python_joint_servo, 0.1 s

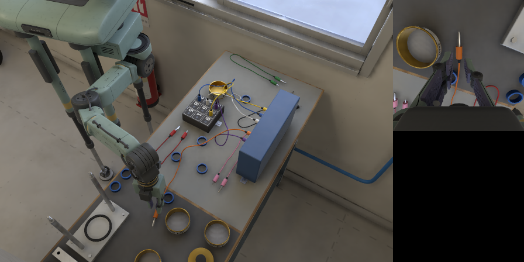R joints 98 105 -80 70 96 -98 59, 526 -555 958, 6 -12 -99, -100 -8 -5, 22. Torso joints 589. Base. Camera 808 -895 1963, -20 54 -82, 95 31 -3
arm.servo_j([1.712, 1.826, -1.388, 1.227, 1.673, -1.718, 1.036])
arm.gripper.move(0.022)
torso.move(0.589)
base.move(0.000, 0.000, 0.000)

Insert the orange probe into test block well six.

arm.servo_j([1.727, 1.802, -1.418, 1.265, 1.666, -1.681, 1.055])
torso.move(0.588)
